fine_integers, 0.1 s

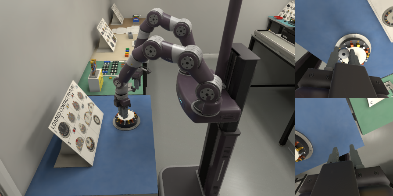R 375 -302 122, -1 0 -100, -32 -95 0, 33. L 463 4 115, 1 1 -100, 58 -81 0, 31. Base. Camera 374 963 877, -4 -83 -56, -100 5 0
37544,-30233,12151,-30973,5157,118,3278,46327,374,11471,-29859,-9550,-171,3062,0,0,0

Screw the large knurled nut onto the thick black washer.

37555,-30272,12130,-30975,5158,116,3278,45631,-4600,11642,-29893,-9685,-131,70,-2,-4,1
